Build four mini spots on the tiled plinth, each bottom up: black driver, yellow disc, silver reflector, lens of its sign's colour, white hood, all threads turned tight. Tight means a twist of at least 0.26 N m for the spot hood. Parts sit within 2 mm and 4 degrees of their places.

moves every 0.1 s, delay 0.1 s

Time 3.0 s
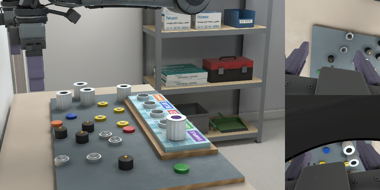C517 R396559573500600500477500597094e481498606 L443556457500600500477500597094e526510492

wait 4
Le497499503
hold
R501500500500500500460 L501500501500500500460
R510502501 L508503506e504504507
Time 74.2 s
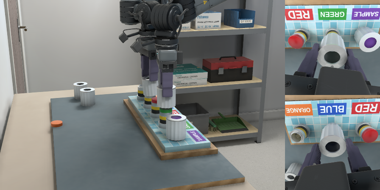C517 R506583573500600501538501408053e513520652 L517583527501600500504500400053e594497558

R500500499499500502500
R500499499499500504500
R498499500499500505500
R500500500499500504500
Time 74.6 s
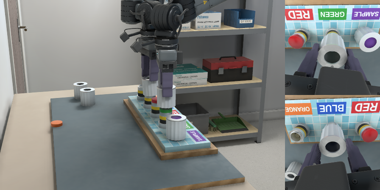C517 R506583573497600500538501408053e510520653 L517583527501600500504500400053e594497558

R500500500499500504500
R500500501499500504500
hold
R499500500500500501500
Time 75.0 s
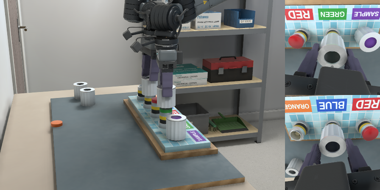C517 R506583573490600498538502408053e502519654 L517583527501600500504500400053e594497558

hold
hold
R500503500
R500507499499500499500
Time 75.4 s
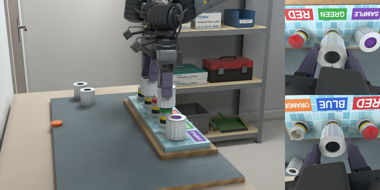C517 R506583573489599498538503408053e502519654 L517583527501600500504500400053e594497558

R500509499
R499509500
R499507500
R499504500
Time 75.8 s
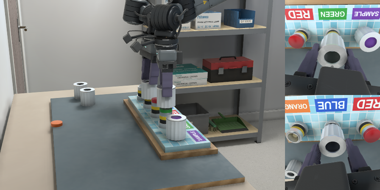C517 R506587572490599498538502408053e496518654 L517583527501600500504500400053e594497558

R498502500
hold
hold
hold
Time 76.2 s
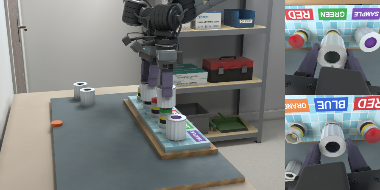C517 R505588572490599498538501408053e494517654 L517583527501600500504500400053e594497558

hold
Le504499496
Le506499491
Le506499491
L500504501
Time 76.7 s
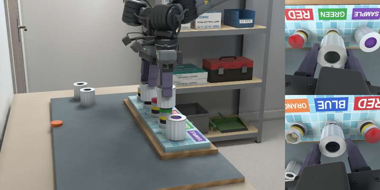C517 R505588572490599498538501408053e494517654 L517583526501600500504500400053e595497554

R501501500 L500509501
R502502501 L499513501e494502509
R502503501 L500515500e495502504
R502504500 L500515499e497503500
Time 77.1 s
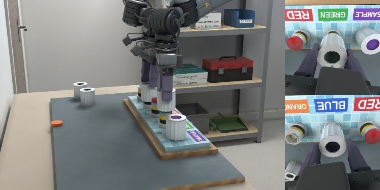C517 R506588573490599498538502408053e493517654 L517587527501600500504500400053e593497557

R501504500 L500515500e496503500
R500503500499500500500 L500514500e496503501
R500503501 L500512501e497503500
R500503500 L500508500e499502499
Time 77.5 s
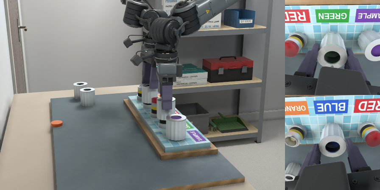C517 R506590573490599497538501408053e491517654 L517594527501600500504500400053e592499557

L500505499e499501499
R500501499 L500503499e500500498
R500501500 L500502501e501501496
L500502500e501501497
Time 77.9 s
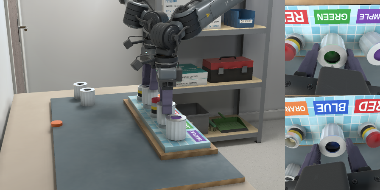C517 R506591573490599497538501408053e490516653 L517596527501600500504500400053e591499556

Le501500499
hold
hold
R500501500
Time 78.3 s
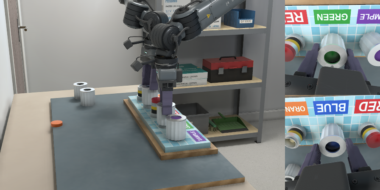C517 R506591573490599497538501408053e490516653 L517596527501600500504500400053e592499555

hold
R500502500
R500502500
R500502500
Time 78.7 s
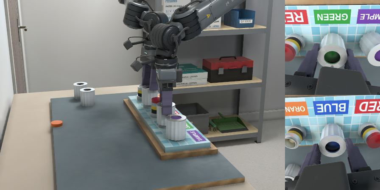C517 R506592573490599497538501408053e490516653 L517596527501600500504500400053e592500555

R500502500
hold
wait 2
R500501500500500500511
hold
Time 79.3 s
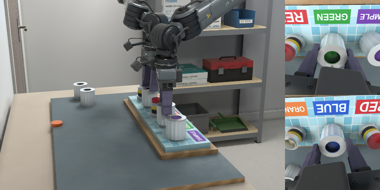C517 R506592573490599497538501408053e489516653 L517596527501600500504500400053e592500555

hold
hold
R499501500
R499503500501500497500
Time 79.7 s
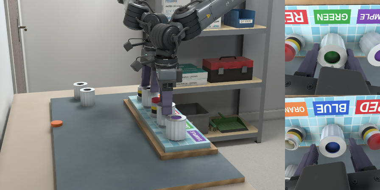C517 R506593573490599497538501408064e489516653 L517596527501600500504500400053e592500555

R500506500502500494500
R501508500502500493500
R501508501502500494483
R500506501
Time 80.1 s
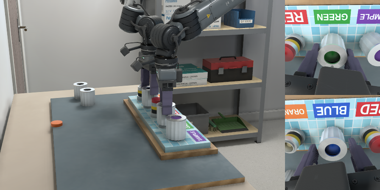C517 R506596573499600500538500408064e492517651 L517596527501600500504500400053e592500555

R501503500
R500501500
hold
hold
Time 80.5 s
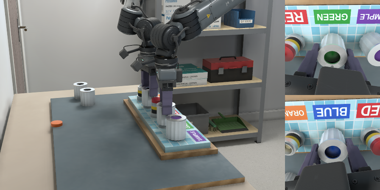C517 R506596573500600500538500408054e492517651 L517596527501600500504500400053e592499555

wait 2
R500501500 L500501500
R500502500500504500500 L500502500500504500500
R500502500500523500500 L500502500500523500500
R500502500500543500500 L500501500500544500500e514501462
R500502500500553500500 L501501501500554500500
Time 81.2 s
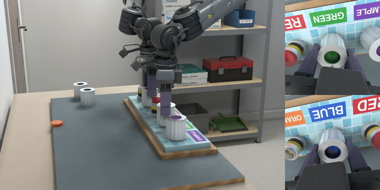C517 R506597573500600500516500401054e494517652 L517597527501600500481500402053e593500552

R500502500500556500500 L501501501500556500500e510500451
R500502500500556500500 L501501501500556500500e505499450
R500502500500555499500 L501501501501556500500e501499449
R500502500500555499500 L501501500501556500500
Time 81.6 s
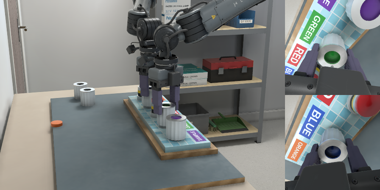C517 R506597573499600501438500421054e504519657 L517597527501600500414500448053e597500532

R500502500500556500500 L501501500501556500500
R500502500500556500500 L501501500500555500500e487497450
R500502500500555500500 L501501500500555500500
R500502500500555500500 L501501500500555500500e477495450
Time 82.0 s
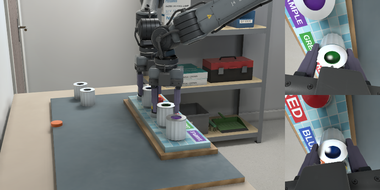C517 R506597573500600501400500493054e511519660 L517597527500600500404500529053e594499509

R500502500499556500500 L501501500500555500500
R500502500500556500500 L501501500501555500500
R500502500500555500500 L501501500500555499500
R500502500500555500500 L501501500500555499500
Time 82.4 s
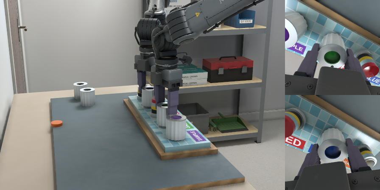C517 R506597573500600501427500569054e517519659 L517597527500600500458500591053e583496489

R500502500500556500500 L501501500501555500500
R500502500500556501500 L501501500501555499500
R500502500500555500500 L501501500500555499500
R500502500500555500500 L501501500500555499500
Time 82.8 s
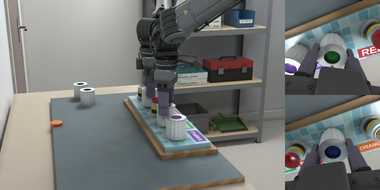C517 R506597573500600500501500600054e523519656 L517597527500600500539500592053e571493477

R500502500500555500500 L500501500501555499500
R500502500500556500500 L500501500501555499500
R500502500500556500500 L500501500500555499500
R500502500500556500500 L500501500500555499500
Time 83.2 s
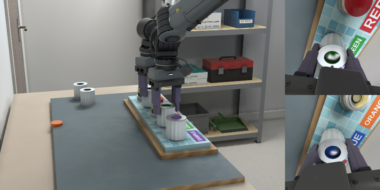C517 R506597573500600501575500567054e533517648 L517597527500600500595500532053e561491470

R500502500500555500500e527490479 L500501500501555499500
R500502500500555500500e513495491 L500501500500555499500
R500502500500556500500e503499499 L500501500500555499500
R500502500500556501500e502499500 L501501500500555499500
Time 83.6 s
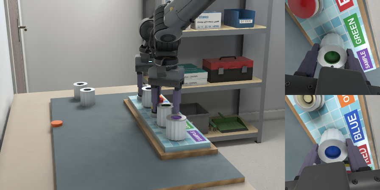C517 R506597573500600501600500490053e542514640 L517597527500600500587500451053e553489466

R500502500500553501510e504498498 L501501500500555499500
R500502500500540501500e503499499 L501501501500555499500
R500502500500525501500e501500500 L501501501500552499511
R500502500500512501500 L501501500500539499500
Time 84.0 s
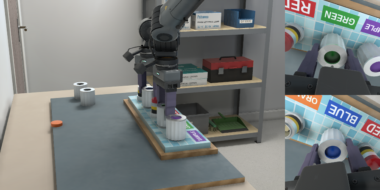C517 R506597573500600500569500428059e543514640 L517597527500600500514500401053e544486463

L501501500500525499500
R500500500500501500500 L500501501500512500500
L499500501500503500500
L500500501
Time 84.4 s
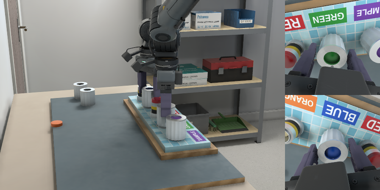C517 R506597573500600501567500425063e543513639 L517597527500600500490500400064e542486463

hold
hold
hold
R500500500500477500500e487506513 L500500500500477500500
R500500500500454500500 L500500500500453500500
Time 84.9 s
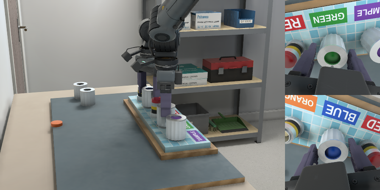C517 R506597573500600500567500425063e543513639 L517597527501600500490500400064e542486463

R499500501500445500500e470511525 L500500500500445500500
R500500500500445499500 L500500499499446500500
R500500500500445499500 L500500500499445500500
R500500500499445500500 L500500501500445500500
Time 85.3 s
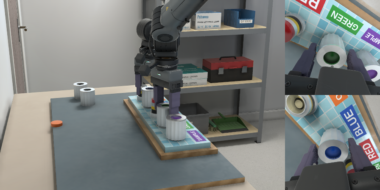C517 R506597573500600501600500492063e531518649 L518597526501600500562500421064e549488465

R501500500499446500500 L500500500500445500500
R501500500500446499500 L500501500500445500500e514504506
R500500500500446499500 L500501500499445500500
R499500500500446500500 L500500499499445500500
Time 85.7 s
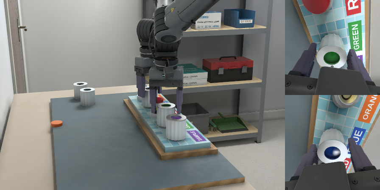C517 R506597573500600500572500569063e523519656 L518598527501600501600499493064e556490467

R500500500500446500500 L501500501500445500500
R500500499500445499500 L500500500500445500500
R500500500500445499500 L500500500500445500500
R500500500500446499500 L500500500500445500500
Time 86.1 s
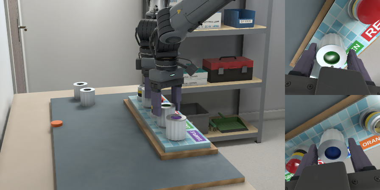C517 R506597573500600500486500599063e515519660 L518597527501600500564499577064e567492474

R500500500500446499500e484500500 L500500500499446500500
R500500500500446500500 L500500500499446500500
R499500501500445500500 L499500501500445500500
R501501500500445499500 L500500500500445500500
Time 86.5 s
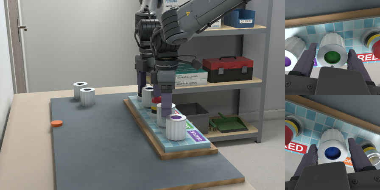C517 R506597573499600500424499565063e509519660 L518597527500600500496500600064e575495480

R501500499500446499500 L500500500499445500500e526506534
R500500500500446500500 L500500500499446500500
R500500500501446500500 L499500500500446500500
R500500500501446500500 L500500500500446500500e521505546
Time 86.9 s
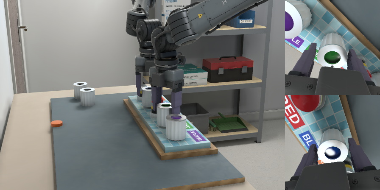C517 R506597573500600500401499487063e501519657 L518597527501600500423500564064e587497496

R501500499500446499500 L500500500499446500500
R500500500500446499500 L499500500499446500500
R500500500500445500500 L499500501499445500500e509502548
R500500500500445500500 L499500500499446500500
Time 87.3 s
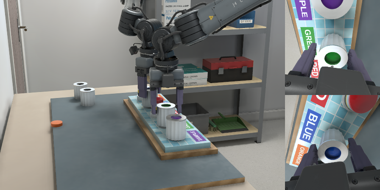C517 R506597573500600500443500418063e490516650 L518598527501600501401501485064e596499519

R499500500501446500500 L499499499499446500500e501500545
R500500500501446499500 L499499500499446500500
R500500499500446499500 L500500500499446500500e493500543
R500500500500448500484 L500500500499449500483
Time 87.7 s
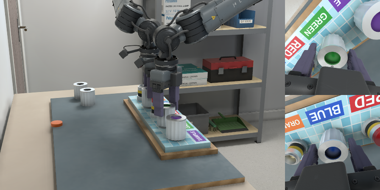C517 R506597573500600500524500403063e477511642 L518597527501600501445501416064e596500540

R500500501500461500500 L500500500499461500500
R500499500500476499500 L499500500499476500500e493500516
R500500500500489499500 L500500499499489500500
hold
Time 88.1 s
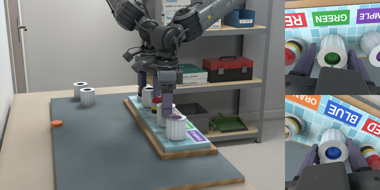C517 R506597573500600500576500435054e468505635 L518597527501600500504500400061e592500555

hold
hold
hold
R500500500500523500500 L499500500500524500500e508501480
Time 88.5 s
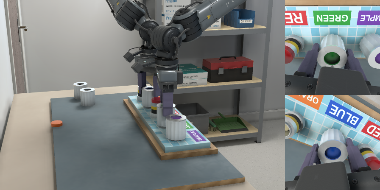C517 R506597573500600500576500435054e468505635 L518597527501600500505500400053e592500555

R500500500500547500500 L499500500501547500500e514501460
R500500500500555500500 L499500500501555500500
R500500500500555500500 L499500500501555500500
R500500500500555500500 L500500501501555500500e503500454
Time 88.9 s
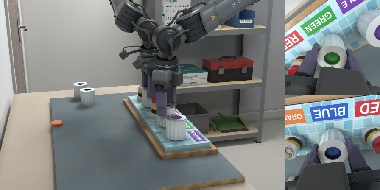C517 R506598573500600500521500402054e475510641 L518597526501600500443500418053e596500540

R500500500500555500500 L500500501501556500500
R500500500500555500500 L500500501501556500500
R500500500500555500500 L500500501500555500500e490498450
R500500500500555500500 L500500501500555499500e485497447
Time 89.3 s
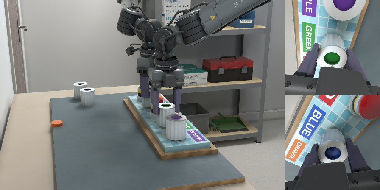C517 R506598573500600500441500419054e488516649 L517598526500600500401500488053e596499520

R500500500500555500500 L501500501500554499500
R500500500500555500500 L501500501500554500500
R500500500500554500500 L501500501500555499500e474495454
R500500500500554500500 L501500501500555499500
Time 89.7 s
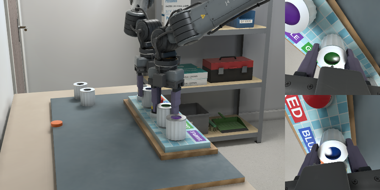C517 R506598573500600500400500501054e503519657 L517598526500600500432500574053e585497492

R500500500500554500500 L502500501500554500500
R500500500500555500500 L502500501500554500500
R500500500500555500500 L502500501500554499500
R500500500500554500500 L502500500500555499500
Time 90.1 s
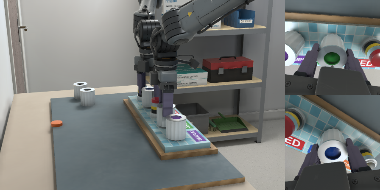C517 R506598573500600500426500567054e509519659 L517598527500600500499500600053e576495481

R500500500500554500500 L502500500500555500500
R500500500500555500500 L502500500500555500500
R500500500500555500500 L502500499500555499500
R500500500500555500500 L502500499500554499500
